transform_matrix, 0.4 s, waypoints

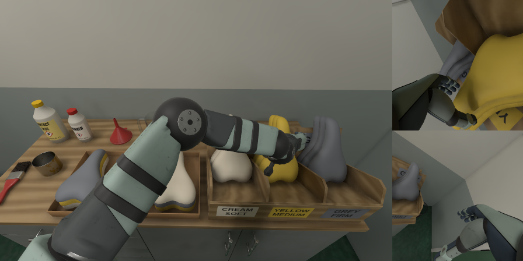R 446 -413 1340, 1 -1 -100, 91 -42 1, 81, tips 13 -10 103, 18 89 104, 3 90 105, -11 90 102. L 669 -80 1112, 81 32 -48, -36 93 2, 64, tips 12 -1 104, 18 -78 105, 3 -77 105, -10 -78 102. Base. Head 23 41. Camera 133 31 1548, 69 29 -66, 39 -92 0
right matrix: 0.417 0.909 0.005 0.446 0.909 -0.417 -0.009 -0.413 -0.006 0.008 -1.000 1.340; gripper: 0.081; thumb: 0.013 -0.010 0.103; index: 0.018 0.089 0.104; middle: 0.003 0.090 0.105; ring: -0.011 0.090 0.102
left matrix: -0.460 -0.356 0.813 0.669 -0.152 0.934 0.323 -0.080 -0.875 0.025 -0.484 1.112; gripper: 0.064; thumb: 0.012 -0.001 0.104; index: 0.018 -0.078 0.105; middle: 0.003 -0.077 0.105; ring: -0.010 -0.078 0.102
base: 0.000 0.000 0.000
head: 0.400 0.716

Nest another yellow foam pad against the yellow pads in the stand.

right matrix: 0.417 0.909 0.005 0.446 0.909 -0.417 -0.009 -0.413 -0.006 0.009 -1.000 1.340
left matrix: -0.473 -0.358 0.805 0.626 -0.159 0.934 0.321 -0.071 -0.867 0.024 -0.498 1.144; gripper: 0.071; thumb: 0.013 0.002 0.104; index: 0.018 -0.081 0.105; middle: 0.003 -0.081 0.105; ring: -0.010 -0.082 0.102
